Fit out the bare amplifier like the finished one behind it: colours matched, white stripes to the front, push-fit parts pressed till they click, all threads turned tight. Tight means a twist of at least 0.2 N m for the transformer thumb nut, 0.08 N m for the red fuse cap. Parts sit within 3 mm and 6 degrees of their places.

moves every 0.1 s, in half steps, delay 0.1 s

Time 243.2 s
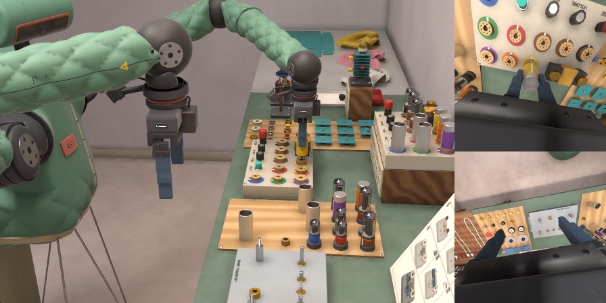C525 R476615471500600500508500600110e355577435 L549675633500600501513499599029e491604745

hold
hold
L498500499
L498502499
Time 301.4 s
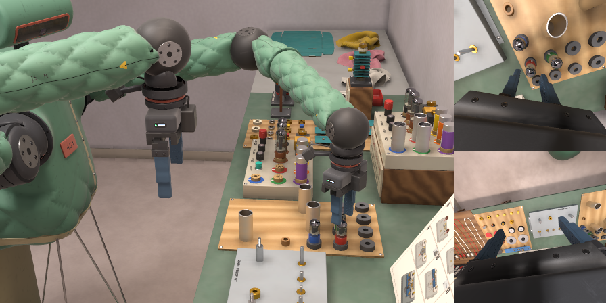C525 R475615471500600500508500600110e355576436 L561684542500600500566500575034e514614659

L497536500
L496518502
L498504503
hold
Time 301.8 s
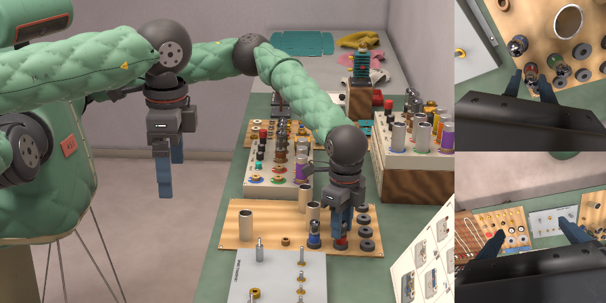C525 R475615471500600500508500600110e355576436 L561690542500600500567500575034e514616659

hold
L499498502500500500466
hold
hold
hold
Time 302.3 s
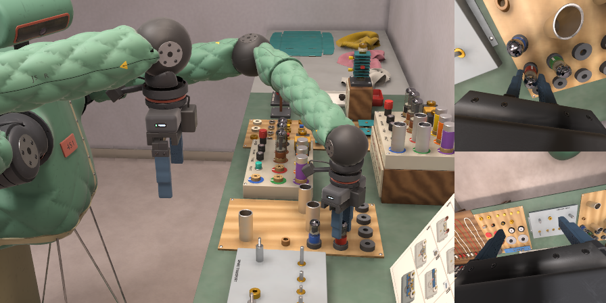C525 R476615471500600500508500600110e355576436 L561690542500600500566500575022e514617659

L498490503
L498464503
L497434505
L493408517500498500500
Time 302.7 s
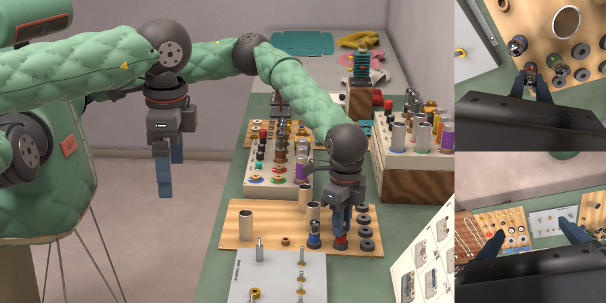C525 R476615471500600500508500600110e355576436 L561686542500600500567500575022e514614660

L486400534500494500500
L480408559500488500500e492452546
L475424580500482500500e491454567
L470446594500480500500e492466583
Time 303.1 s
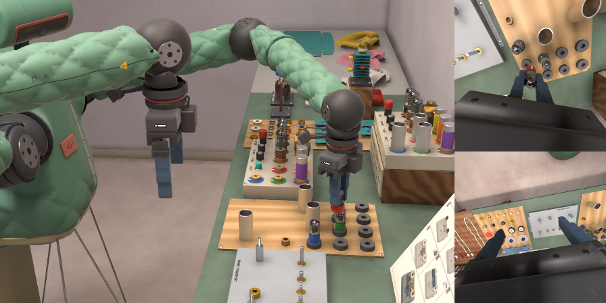C525 R475615471500600500508500600110e355576436 L558668550500600500562500578022e512602671

L467460602500478500500e492476590
L463472606500478500500e490482593
L463482606500478503500e485486593
L463486606500478503500
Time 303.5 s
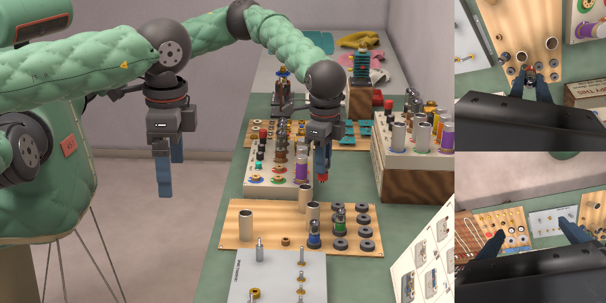C525 R475615471500600500508500600110e355576436 L551660570501600500550500587022e508596693

L462488611502476501500
L462490611500476500500
L464492609500476500500e472496593
L464500609502478501500e469498591
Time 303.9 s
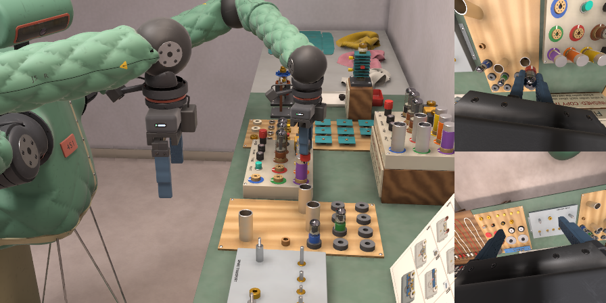C525 R475615471500600500508500600110e355576436 L544658592501600499535500594022e502594715

L462506608502478501500e468504590
L464520605500478500500e466512589
L467534602499478502500e467520584
L472554581500482503500
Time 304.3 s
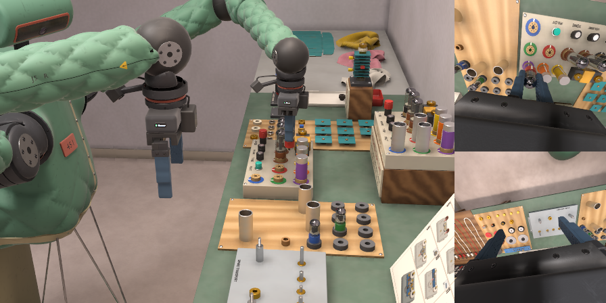C525 R475615471500600500508500600110e355577435 L536661614501600500519500598022e494595735

L480568559502486501500
L487564532
L493544513
L498526503
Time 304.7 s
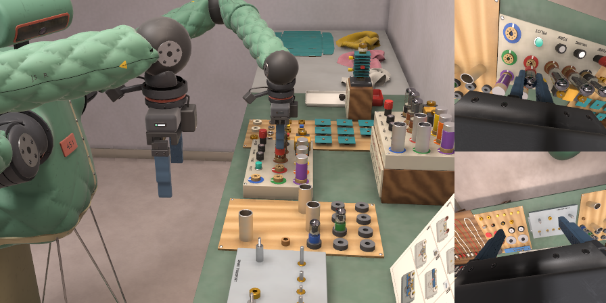C525 R476615471500600500508500600110e355577435 L533674624500600500511500599022e492601742

L499514502
hold
hold
hold
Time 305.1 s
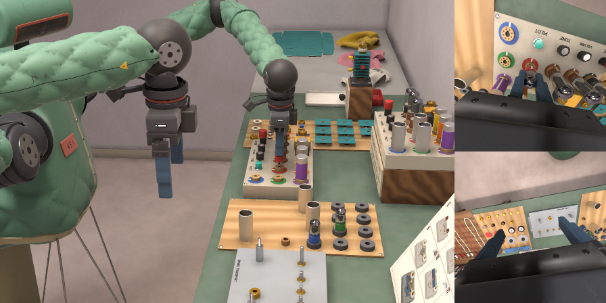C525 R476615471500600500508500600110e355577435 L533677624500600500511500599022e493602742

hold
L497500500
L497502500e505500493
L498504503e505500493
L499502502
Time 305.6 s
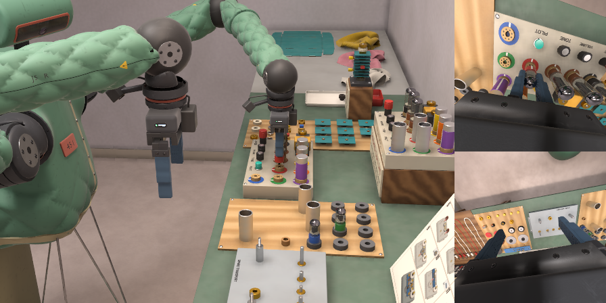C525 R476615471500600500508500600110e355576435 L533678624500600500511500599022e493602742

L499506502
L499508502
L498512503
L496512502
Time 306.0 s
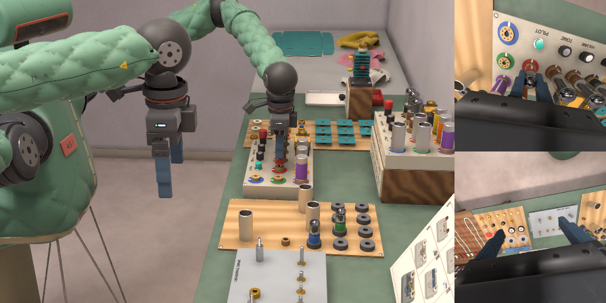C525 R476615471500600500508500600110e355576435 L533679624500600500511500599022e493603742

L496508502
L499502502
hold
hold
L499508502
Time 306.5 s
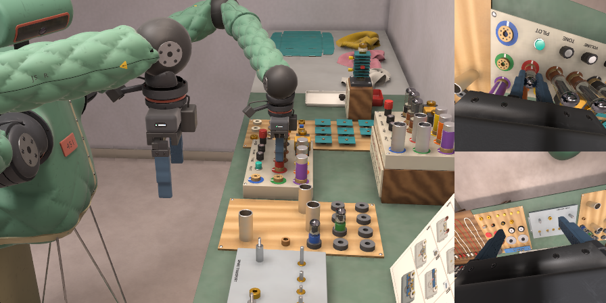C525 R475615471500600500508500600110e355576435 L533681624500600500511500599022e493604742

L498516503
L498524503
L498530503
hold
hold
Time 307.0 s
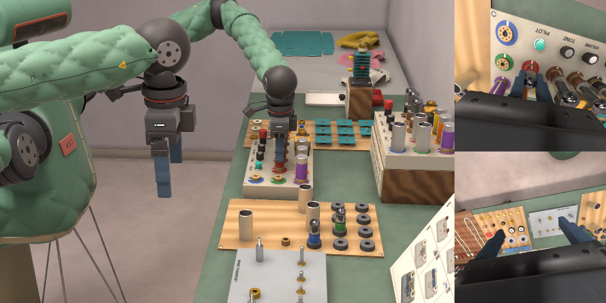C525 R475615471500600500508500600110e355576435 L533681624500600499511501599022e493605742

hold
L496516502
L496504502
L497498500
L497494500e505490486
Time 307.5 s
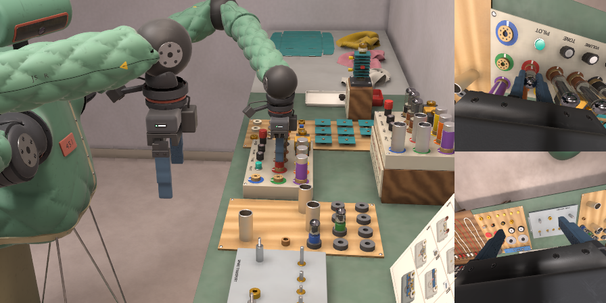C525 R476615471500600500508500600110e355576435 L533681624500600499511501599022e493605743

L497492500e504492491
Le505496489
hold
hold
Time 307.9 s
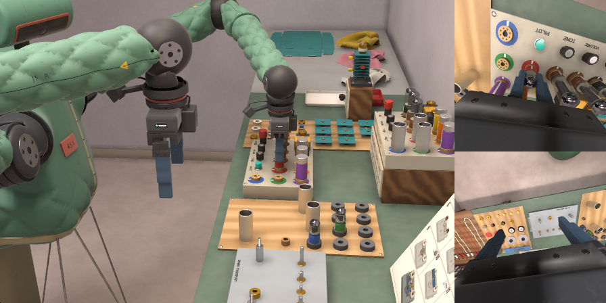C525 R476615471500600500508500600110e355577435 L533681624500600499511501599022e493604743

L497492500503500500513
hold
hold
hold
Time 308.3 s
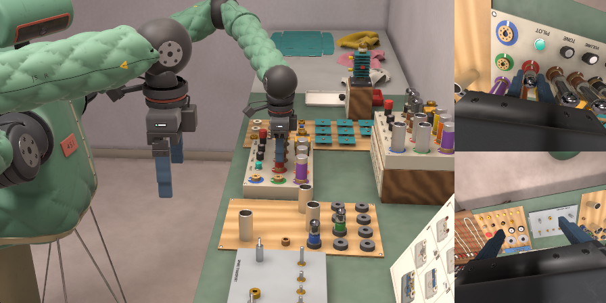C525 R475615471500600500508500600110e355577435 L533681624500600500511500599035e493603742

L498492503
L499468504
L500438500
L505424486500498500500e501470481
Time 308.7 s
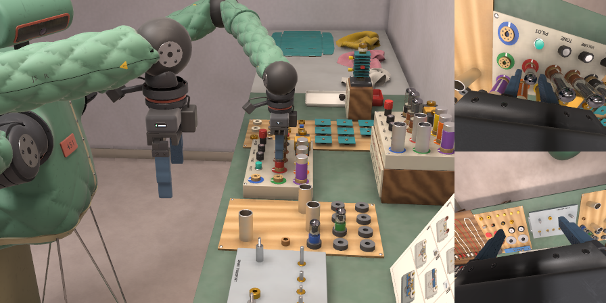C525 R476615471500600500508500600110e355577436 L533675624500600500511500599035e492601742

L512428469e510466463
L526446440500496500500
L536468415500494500500
L543488398500494500500e549496390
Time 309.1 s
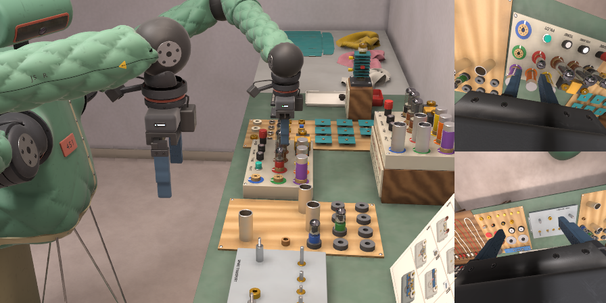C525 R475615471500600500508500600110e355577435 L538664612500600501509499600035e496595731

L545498397498494499500e546500388
L543506398498494499500e544508387
L543508398498492499500e541514384
L542510400498492499500e537516384
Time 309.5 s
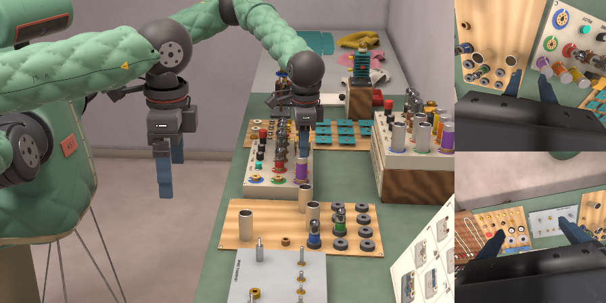C525 R476615471500600500508500600110e355576436 L548665591499600500504500600035e504595709

L542514397498494499500
L543516398500494497500
L542520400500494497500
L542528404498494499500
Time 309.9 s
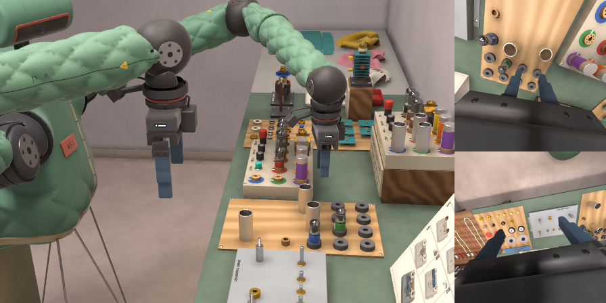C525 R476615471500600500508500600110e355576436 L557669569500600500499500600035e510599687

L536534415498494499500e516540391
L525538441e511534417
L513534472500498497500
L505524493
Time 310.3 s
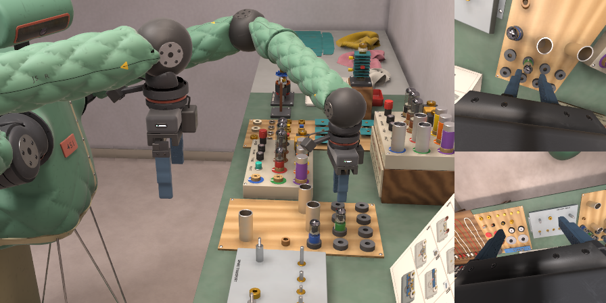C525 R476615471500600500508500600110e355576436 L563676556500600500496500600035e512604672

L500512500
hold
hold
L499498502
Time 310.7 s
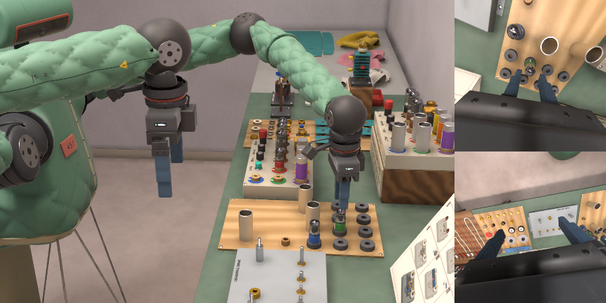C525 R475615471500600500508500600110e355576436 L563678556500600500496500600035e512605672

hold
L498502503
L498524503
L498550503
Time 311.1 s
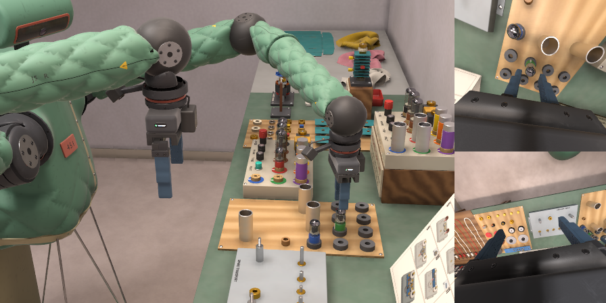C525 R475615471500600500508500600110e355576436 L563680556500600500496500600035e513606672

L499556502
L499542502
L498520503
hold
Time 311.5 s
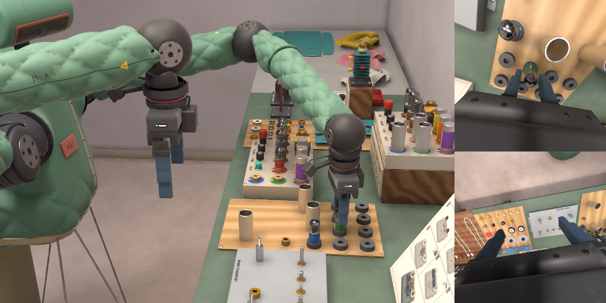C525 R476615471500600500508500600110e355576436 L563690556500600500496500600035e514611671

hold
hold
L499498502500500500465
hold
